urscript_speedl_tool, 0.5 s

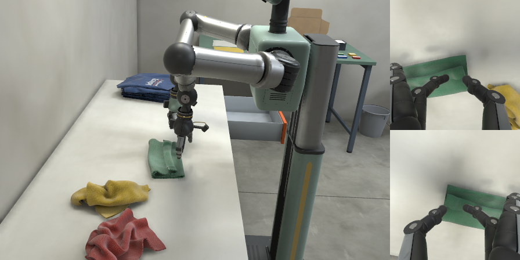R -59 728 1629, -6 100 -2, 44 1 -90, 30, tips 0 -25 144, 23 99 132, 0 23 146, -23 103 129. L -23 726 1396, -7 100 0, -15 -1 -99, 25, tips 0 23 144, 23 -100 132, 0 -19 146, -23 -101 130. Base. Camera 1625, 2 41 91, 100 -5 0

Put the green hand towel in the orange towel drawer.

speedl(in_tool([-0.060, -0.013, 0.002, -0.07, 0.16, -0.69]), a=5) # right
rq_move(191) # right
set_thumb([0.000, 0.000, 0.000]) # right
set_index([0.000, 0.001, 0.000]) # right
set_middle([0.000, 0.000, 0.000]) # right
set_ring([0.000, 0.000, 0.000]) # right
speedl(in_tool([-0.059, 0.014, 0.002, 0.07, 0.17, 0.68]), a=5) # left
rq_move(190) # left
set_thumb([0.000, 0.000, 0.000]) # left
set_index([0.000, -0.002, -0.002]) # left
set_middle([0.000, 0.000, 0.000]) # left
set_ring([0.000, -0.003, -0.001]) # left
set_base([0.000, 0.000, 0.000])
